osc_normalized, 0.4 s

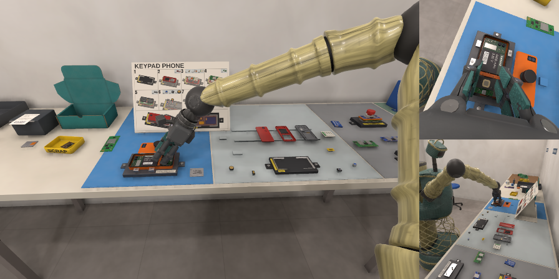R 696 -29 50, 15 56 -81, 97 -25 0, 37. Base. Camera 135 -26 469, 79 -24 -56, -29 -96 0

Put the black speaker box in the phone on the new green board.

[-0.005, 0.000, 0.001, 0.000, 0.000, 0.000, 0.07, 0.000, 0.000, 0.000]
